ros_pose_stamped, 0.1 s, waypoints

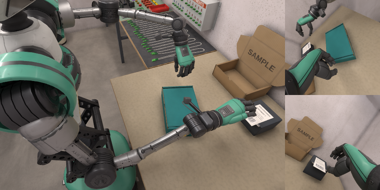R 637 -298 162, 74 0 -67, 67 0 74, 33, tips 15 24 124, 21 71 126, 4 72 125, -12 72 121, -27 75 110. L 542 3 140, 1 16 -99, -1 99 16, 15, tips 15 -32 124, 21 -61 125, 4 -61 125, -13 -62 122, -27 -64 109. Base. Camera 189 -517 693, 20 62 -76, 94 -34 -4
right_pose: {position: {x: 0.6367, y: -0.2981, z: 0.1623}, orientation: {x: 0.646, y: 0.647, z: 0.287, w: 0.286}}
right_gripper: {position: 0.0326}
right_thumb: {thumb_x: 0.0149, thumb_y: 0.0239, thumb_z: 0.1243}
right_index: {index_x: 0.0210, index_y: 0.0712, index_z: 0.1256}
right_middle: {middle_x: 0.0043, middle_y: 0.0718, middle_z: 0.1251}
right_ring: {ring_x: -0.0124, ring_y: 0.0722, ring_z: 0.1214}
right_little: {little_x: -0.0274, little_y: 0.0746, little_z: 0.1096}
left_pose: {position: {x: 0.5421, y: 0.0026, z: 0.1397}, orientation: {x: -0.002, y: 0.997, z: 0.082, w: 0.007}}
left_gripper: {position: 0.0146}
left_thumb: {thumb_x: 0.0154, thumb_y: -0.0318, thumb_z: 0.1243}
left_index: {index_x: 0.0208, index_y: -0.0613, index_z: 0.1253}
left_middle: {middle_x: 0.0044, middle_y: -0.0615, middle_z: 0.1254}
left_ring: {ring_x: -0.0128, ring_y: -0.0621, ring_z: 0.1219}
left_little: {little_x: -0.0274, little_y: -0.0644, little_z: 0.1091}
base: {forward: 0.0000, left: 0.0000, turn_left: 0.000}

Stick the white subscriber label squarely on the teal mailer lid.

right_pose: {position: {x: 0.6523, y: -0.2983, z: 0.1579}, orientation: {x: 0.647, y: 0.645, z: 0.287, w: 0.287}}
right_gripper: {position: 0.0355}
right_thumb: {thumb_x: 0.0149, thumb_y: 0.0215, thumb_z: 0.1247}
right_index: {index_x: 0.0209, index_y: 0.0721, index_z: 0.1257}
right_middle: {middle_x: 0.0043, middle_y: 0.0720, middle_z: 0.1251}
right_ring: {ring_x: -0.0124, ring_y: 0.0721, ring_z: 0.1214}
right_little: {little_x: -0.0271, little_y: 0.0751, little_z: 0.1096}
left_pose: {position: {x: 0.5481, y: 0.0048, z: 0.1403}, orientation: {x: 0.041, y: 0.995, z: 0.091, w: 0.007}}
left_gripper: {position: 0.0150}
left_thumb: {thumb_x: 0.0155, thumb_y: -0.0314, thumb_z: 0.1247}
left_index: {index_x: 0.0208, index_y: -0.0616, index_z: 0.1254}
left_middle: {middle_x: 0.0044, middle_y: -0.0607, middle_z: 0.1246}
left_ring: {ring_x: -0.0129, ring_y: -0.0620, ring_z: 0.1219}
left_little: {little_x: -0.0272, little_y: -0.0656, little_z: 0.1090}
base: {forward: 0.0003, left: -0.0002, turn_left: 0.000}
